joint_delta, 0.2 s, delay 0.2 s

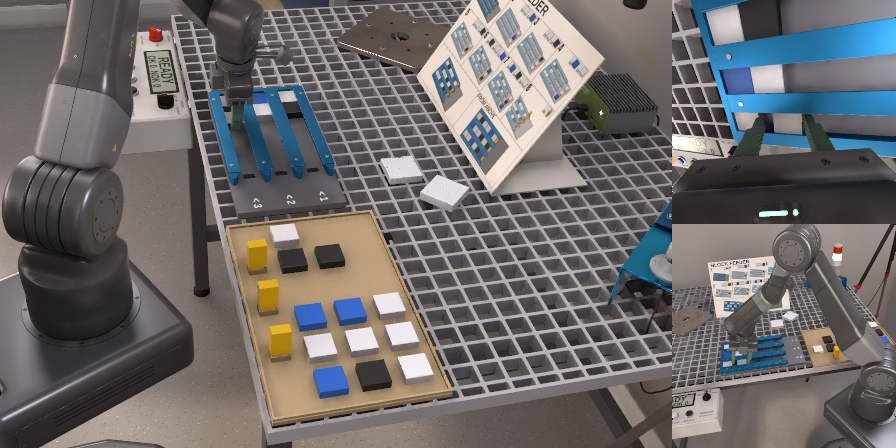R joints -35 44 89 12 35 52, 520 274 900, 11 23 -97, -43 -87 -25, 52. Torso joints 482. Camera -273 -863 1771, 53 56 -63, 76 -65 6

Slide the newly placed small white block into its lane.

R488515471495509518500
